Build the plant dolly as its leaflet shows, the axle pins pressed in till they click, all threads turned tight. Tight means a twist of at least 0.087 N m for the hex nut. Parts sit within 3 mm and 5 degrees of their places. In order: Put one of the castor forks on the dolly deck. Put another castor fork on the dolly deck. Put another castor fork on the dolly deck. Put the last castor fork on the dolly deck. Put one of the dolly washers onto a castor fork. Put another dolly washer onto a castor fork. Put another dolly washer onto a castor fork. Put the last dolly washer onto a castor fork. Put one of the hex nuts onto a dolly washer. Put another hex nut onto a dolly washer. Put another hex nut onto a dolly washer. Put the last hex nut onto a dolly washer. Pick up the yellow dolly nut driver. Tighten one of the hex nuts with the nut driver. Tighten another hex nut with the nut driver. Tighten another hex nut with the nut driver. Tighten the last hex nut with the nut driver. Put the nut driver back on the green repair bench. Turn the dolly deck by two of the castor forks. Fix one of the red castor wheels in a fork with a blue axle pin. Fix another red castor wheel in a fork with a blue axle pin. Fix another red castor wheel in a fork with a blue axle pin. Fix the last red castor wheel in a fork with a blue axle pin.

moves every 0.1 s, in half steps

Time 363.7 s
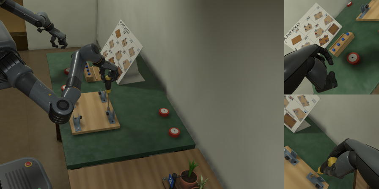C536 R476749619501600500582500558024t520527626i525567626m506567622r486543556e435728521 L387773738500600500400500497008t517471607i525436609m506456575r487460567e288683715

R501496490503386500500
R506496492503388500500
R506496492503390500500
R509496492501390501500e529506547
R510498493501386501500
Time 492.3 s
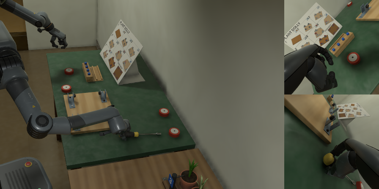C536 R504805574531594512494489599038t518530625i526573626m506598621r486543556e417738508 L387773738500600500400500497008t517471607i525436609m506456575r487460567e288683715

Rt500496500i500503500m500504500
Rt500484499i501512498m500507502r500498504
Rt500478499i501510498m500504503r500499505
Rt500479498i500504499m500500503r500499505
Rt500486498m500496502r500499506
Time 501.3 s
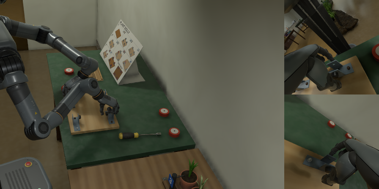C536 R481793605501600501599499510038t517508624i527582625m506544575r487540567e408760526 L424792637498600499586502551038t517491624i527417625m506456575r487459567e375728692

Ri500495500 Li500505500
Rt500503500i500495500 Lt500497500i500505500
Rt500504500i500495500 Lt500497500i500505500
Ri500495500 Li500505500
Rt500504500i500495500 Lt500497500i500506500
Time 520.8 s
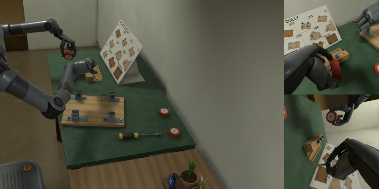C536 R452774675554571544455480587003t515533623i525559625m506545563r487542557e420747551 L408774718506593463401500483034t517488624i526421625m506455563r486457556e293738706

B482501440
B485501452
L499500501 B490501469
R500500503 B496500487
R500500506 L497502506
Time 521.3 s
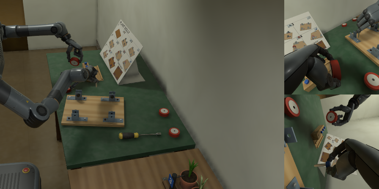C536 R456774656560571537467480592003t515533623i525559625m506545563r487542557e406747534 L418774704501593463400500496034t517488624i526421625m506455563r486457556e305738708

hold
hold
hold
hold
Rt505515495r500501500
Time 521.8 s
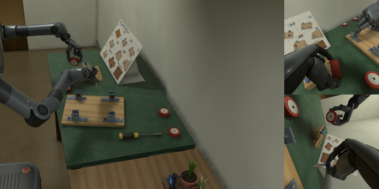C536 R456774657560571537466480592003t515533623i525559625m506545563r487542557e406747535 L417774705502593463400500496034t517488624i526421625m506455563r486457556e305738707

hold
hold
hold
R499496482499510507500
R497492463497522517500
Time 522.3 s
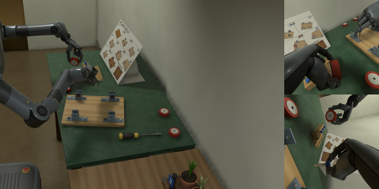C536 R456774655559574533472480594003t516533623i525559625m506545563r486543557e406748535 L418774706502593463400500496034t517488624i526421625m506455563r486457556e305738707

R495486441497534528500
R496482422496546535500
R496480411494554540500
R496480405494556542500
R499482402497558545500
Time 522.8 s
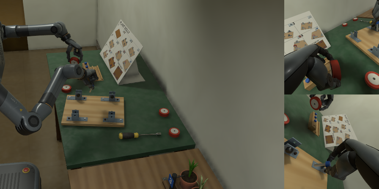C536 R455770635541590510517481597003t516533623i525559625m506545563r486543557e398754528 L418774705502593463400500496034t517488624i526421625m506455563r486457556e305738707

R501484401498558547500 L500500497
R502488400503558545500 L503500480
R504492395508558542500 L507500456497498500500
R505496394514558543500 L512500429493496501500
R504498395518558541500 L515500407493496501500
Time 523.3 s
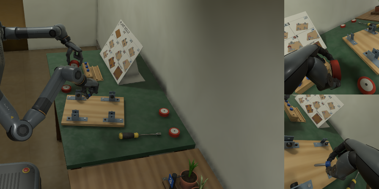C536 R454768604500600506573496568003t516533623i525559625m506545563r486543557e390759520 L419774694502592460400499494034t517488624i526421625m506455563r486457556e305739707

R487500407524556538500 L518498395493496501500
R467508418528558534500i498483493 L519500388490494501500
R457530425532558527500 L519500386490494501500
R455554432538556521500 L518500387492496500500
R459570436541556516500 L518500387492496500500
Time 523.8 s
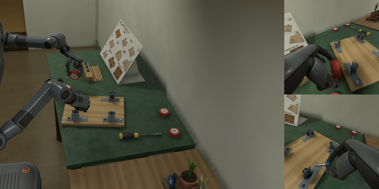C536 R444775585487590541598505521003t516532623i525559625m506545563r486543557e364769513 L425774664502588453401497490034t517488624i526421625m506455563r486457556e311747703

R464578438541556513500 L519500386490494501500
R466576440538554513500 L518500387490494501500
R471568447534548512500 L519502388490494499500
R478552460527536507500 L519504388490494499500
R485536476517524506500e445490515 L519506388490494501500
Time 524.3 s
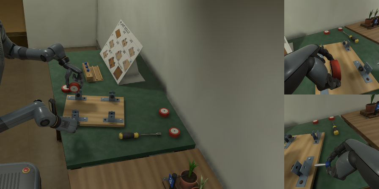C536 R437792572503572570597514482003t516532623i525559625m506545563r486543557e327770519 L430774632505584446401495484034t517488624i526421625m506455563r486457556e322759693

R492518489508512503500e476494501 L519510388490496501500
L519514388492496500500
L518514395492496500500
L515512407492496500500
R500500500 L510510431494496500500
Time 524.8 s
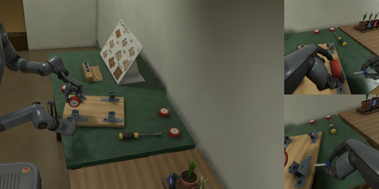C536 R437793571505570571597515479003t516532623i525559625m506545563r486543557e324769519 L434777606506580440402493481034t517488624i526421625m506455563r486457556e334768676

L506506455496498499500
L503502477
Lt507455486
hold
hold
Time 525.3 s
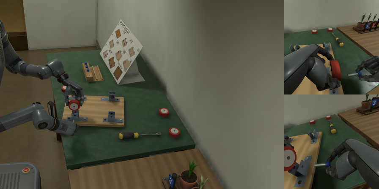C536 R437793571505570571597515479003t516532623i525559625m506545563r486543557e324769519 L435778600507579439402493480033t515488624i526421625m506455563r486457556e335770672

hold
hold
R500502511501498501500 L503512503499500501500
R501506521503496500500 L504524504
R503508523503496500500 L503526503
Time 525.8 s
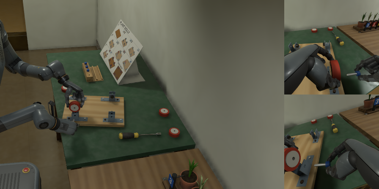C536 R437794573503570572597516481003t516532623i525559625m506545563r486543557e325770519 L435781600506579438402492481033t515488624i526421625m506455563r486457556e335770672

R503506520503498500500 L501522501499500499500
R501502510503498500500 L500512500
R500502503
hold
hold
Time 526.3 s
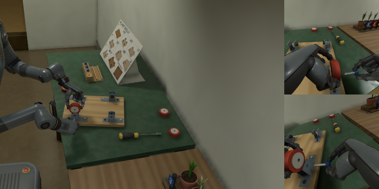C536 R437795576502568573597516482003t516532623i525559625m506545563r486543557e326770520 L436784601507578438402493481033t515488624i526421625m506455563r486457556e333770672

R498498516 L501512499
R498498527e506502503 L501524499
R498500521e507500496 L500530500
L500528500
L500528500
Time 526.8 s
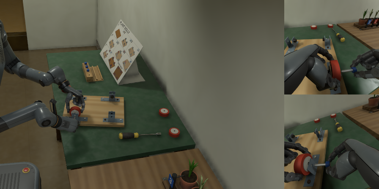C536 R437795580502568573597516482003t516532623i525559625m506545563r486543557e327770520 L436790600507578438402493481033t515488624i526421625m506455563r486457556e332770671

L500524500
L499516501t510455486
hold
hold
L500498500
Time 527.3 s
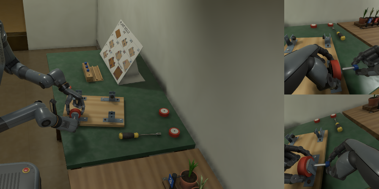C536 R437795580502568573597516482003t516532623i525559625m506545563r486543557e327770520 L436793601507578438402493481034t517488624i526421625m506455563r486457556e331770671

hold
hold
R500500503
R500500506
R500500508
R500498508
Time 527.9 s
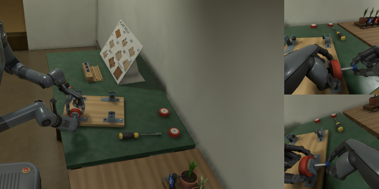C536 R437795581502568573597516482003t516532623i525559625m506545563r486543557e327770521 L436793601507578438402493481034t517488624i526421625m506455563r486457556e331770671

R499498507
R499500507
R500500506
R500500506e506498489
R500500506e507498484
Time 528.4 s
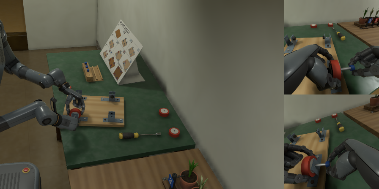C536 R437795583502568573597516482003t516532623i525559625m506545563r486543557e328771521 L436793601507578438402493481034t517488624i526421625m506455563r486457556e331770671

R499500504e503500494
R499500504
R499500507
hold
hold
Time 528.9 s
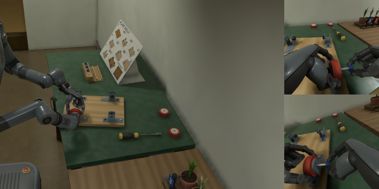C536 R437795584502568573597516482003t516532623i525559625m506545563r486543557e328771521 L436793601507578438402493481034t517488624i526421625m506455563r486457556e331771671

hold
R500500506 Lt507455486
R498500513
R497500514e504500501
R498498513e507500490 L500500497
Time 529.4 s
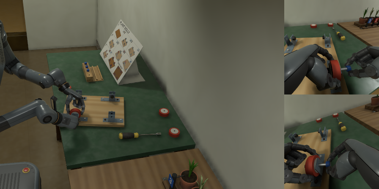C536 R436795586502569573597516482003t516533623i525559625m506545563r486543557e329771521 L436793600507578438402493481034t516488624i526421625m506455563r486457556e331770671

R500498514e510500487
R498500518e510500490 L500500497
R498500516e506500497 L500500497
R500498511
R499498510503498500500t506514496
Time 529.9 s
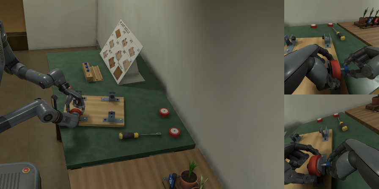C536 R436795588502569573597516482002t515533623i525559625m506545563r486543557e330771519 L436793600507578438402493481033t515488624i526421625m506455563r486457556e331771670

hold
hold
R499498504t505511497i499486495
R499498501t502504499i500495498
Rt499500500i500501500
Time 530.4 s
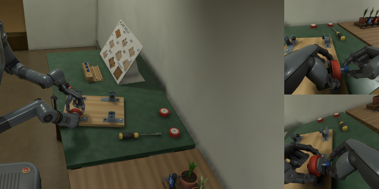C536 R436795588502568573597516483003t516532623i525560625m506545563r486543557e331771519 L436793600507578438402493480033t515488624i526421625m506455563r486457556e331771670

R500500500t500499500i500501500
R500500492t500498500i500501500 L500500494
R502500484t500498500i500502500
R502500479t501495500i501506500m500499502r500499501 L500500497
R500498477m500499505r500499505
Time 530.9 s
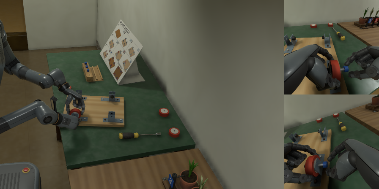C536 R436795585501568573597516483010t515528623i525565625m506544565r487542557e330770517 L436793600507578438402493480033t515488624i526421625m506455563r486457556e331771670

R492496486m500500506r500497507
R480494494i500501500m500500506r500498507 Lt510455486
R473494498t501499501m500500506r500499505
R476494498
R484496498m500500503
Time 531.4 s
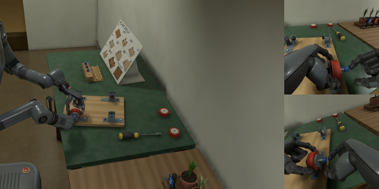C536 R431793583502568573597516483014t517525624i525567625m506544574r487540566e325768515 L436793600507578438402493481033t515488624i526421625m506455563r486457556e331771670

Rr500500501
hold
hold
R500500503
R499502507 Lt511455485
R499502510 L500500494
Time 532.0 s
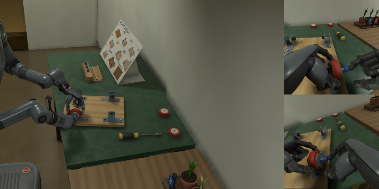C536 R431793584502568573597516483014t517525624i525567625m506544575r487540567e324768516 L436793600507578438402493481033t515488624i526421625m506455563r486457556e331771670

R499500510
R498500516500500500500 L500498492
R498500521 L500498489
R496498527 L500500486
R494498531i500499500 L502500484
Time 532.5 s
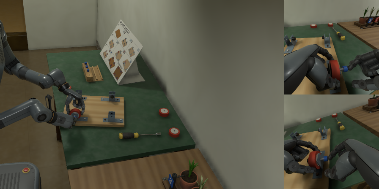C536 R431793585503569572597516481014t517525624i525568625m506544575r487540567e324769518 L436793600507579439402493480033t514488623i526421624m506455563r486457556e331771670

R494498534i500498500 L500500483t506456487
R497500525 L502500482
R497500520 L500500480
R496500521i500498500 L500500480
R497500523 L502502479
